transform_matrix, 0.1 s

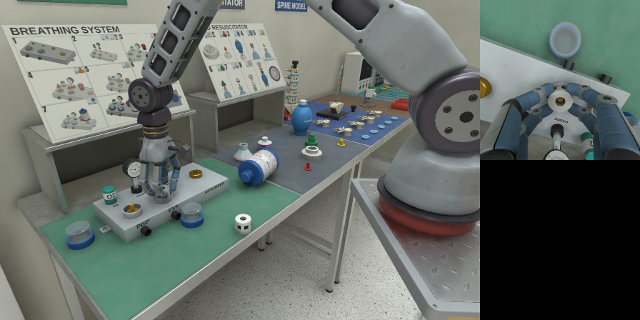R 788 -184 73, 1 0 -100, 32 95 0, 18, tips 19 -17 146, 18 17 146, -18 19 146, -18 -19 146. Base. Camera 557 488 472, 4 -91 -42, -100 -4 0
matrix: -0.946 0.323 0.008 0.788 0.323 0.946 0.002 -0.184 -0.006 0.005 -1.000 0.073; gripper: 0.018; thumb: 0.019 -0.017 0.146; index: 0.018 0.017 0.146; middle: -0.018 0.019 0.146; ring: -0.018 -0.019 0.146
base: 0.000 0.000 0.000

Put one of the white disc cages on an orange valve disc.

matrix: -0.946 0.323 0.007 0.787 0.323 0.946 0.002 -0.184 -0.006 0.004 -1.000 0.073; gripper: 0.031; thumb: 0.019 -0.025 0.146; index: 0.018 0.026 0.146; middle: -0.018 0.027 0.146; ring: -0.018 -0.027 0.146
